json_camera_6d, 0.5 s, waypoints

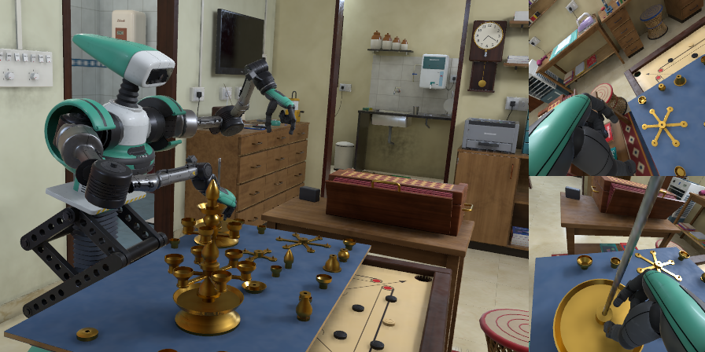R -146 132 1673, -21 83 51, 88 -7 47, 13, tips 15 29 124, 15 69 125, 7 45 62, -10 43 56, -22 41 51. L 54 -154 1746, -7 99 15, -94 -11 31, 40, tips 15 -8 124, 16 -83 125, 6 -43 74, -10 -40 66, -21 -39 60. Base. Camera 581, 6 -98 -20
{"right": {"position": [-0.146, 0.132, 1.673], "rotation": [-0.432, -0.551, 0.714, 0.877, -0.071, 0.475], "gripper": 0.013, "thumb": [0.015, 0.029, 0.124], "index": [0.015, 0.069, 0.125], "middle": [0.007, 0.045, 0.062], "ring": [-0.010, 0.043, 0.056], "little": [-0.022, 0.041, 0.051]}, "left": {"position": [0.054, -0.154, 1.746], "rotation": [-0.325, 0.120, -0.938, -0.943, -0.114, 0.312], "gripper": 0.040, "thumb": [0.015, -0.008, 0.124], "index": [0.016, -0.083, 0.125], "middle": [0.006, -0.043, 0.074], "ring": [-0.010, -0.040, 0.066], "little": [-0.021, -0.039, 0.060]}, "base": [0.000, 0.000, 0.000]}

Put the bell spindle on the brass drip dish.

{"right": {"position": [-0.131, 0.072, 1.567], "rotation": [-0.258, -0.554, 0.792, 0.954, -0.018, 0.299], "gripper": 0.029, "thumb": [0.015, 0.017, 0.124], "index": [0.015, 0.078, 0.125], "middle": [0.007, 0.044, 0.073], "ring": [-0.010, 0.039, 0.062], "little": [-0.021, 0.039, 0.058]}, "left": {"position": [0.097, -0.058, 1.676], "rotation": [-0.256, 0.023, -0.966, -0.963, -0.093, 0.253], "gripper": 0.024, "thumb": [0.015, -0.021, 0.124], "index": [0.016, -0.073, 0.125], "middle": [0.006, -0.043, 0.074], "ring": [-0.010, -0.040, 0.067], "little": [-0.022, -0.039, 0.060]}, "base": [0.000, 0.000, 0.000]}
